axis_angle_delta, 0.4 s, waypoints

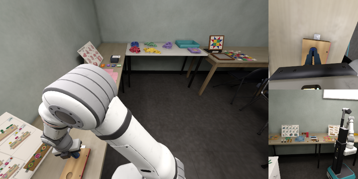R 273 407 47, -1 0 -100, -1 -100 0, 5. Base. Head -12 40. Camera 7 132 683, 75 -16 -64, -21 -98 0

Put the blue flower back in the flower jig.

position: 0.0 0.0 -0.7; gripper: 0.0
base: 0.0 0.0 0.0
